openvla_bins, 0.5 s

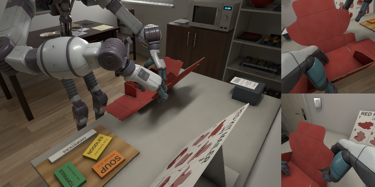R 46 -6 800, 13 45 88, 88 35 -31, 61, tips 21 17 153, 30 99 155, 6 99 155. L 55 -75 1083, -35 82 45, -72 -55 43, 96, tips 22 5 152, 30 -115 155, 6 -108 152. Base. Camera 565, -2 -84 -54

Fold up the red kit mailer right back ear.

139 146 127 137 123 128 131 128 128 128 128 128 128 128 128 128 128 128 128 128 128 128 199 128 128 128 128 128 128 128 128 128 128 128 128
